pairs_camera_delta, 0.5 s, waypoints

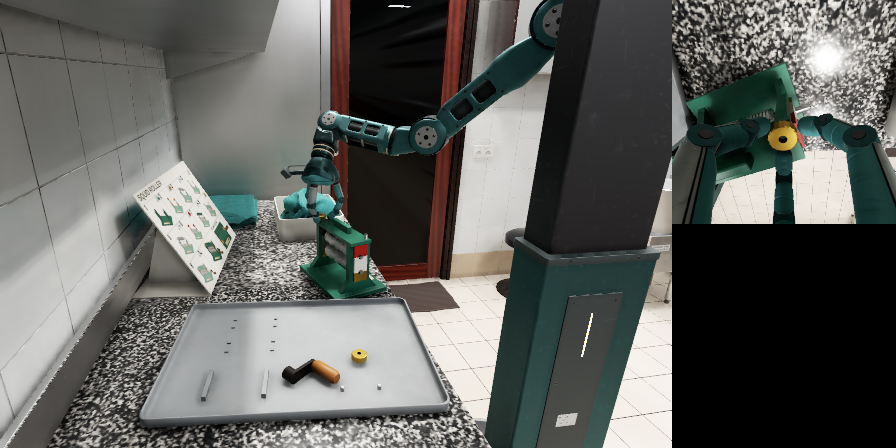R -41 -24 1130, -1 94 34, 39 -31 87, 33, tips 0 -25 152, 21 12 152, -21 12 151. Base. Camera 1358, 1 -94 -33

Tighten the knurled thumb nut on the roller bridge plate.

position x=-1 y=-1 z=-1 rotation rx=+0.1 ry=-32.4 rz=-11.9 grip=+4 thumb thumb_x=+0 thumb_y=-2 thumb_z=+1 index index_x=+2 index_y=+1 index_z=+1 middle middle_x=-2 middle_y=+1 middle_z=+1 | base forward=+0 left=+0 turn_left=+0.0
